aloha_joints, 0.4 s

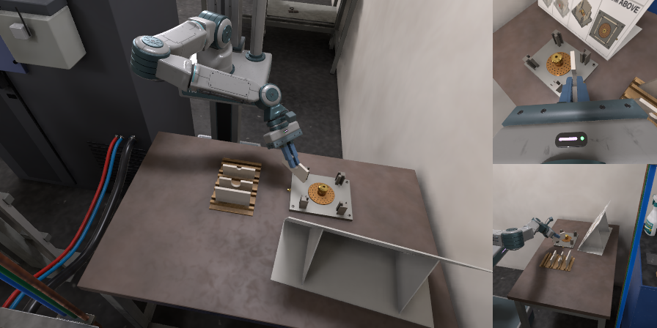R joints 19 77 77 125 44 -55 82, 492 363 926, 51 52 -69, 71 -70 -1, 8. Torso joints 560. Base. Camera 1125 284 1624, -65 -7 -76, -17 98 5
[0.330, 1.351, 1.341, 2.182, 0.767, -0.961, 1.437, 0.07, 0.560, 0.000, 0.000, 0.000]

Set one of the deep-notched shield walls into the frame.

[0.028, 1.376, 1.367, 1.962, 0.831, -1.289, 1.668, 0.00, 0.560, 0.000, 0.000, 0.000]
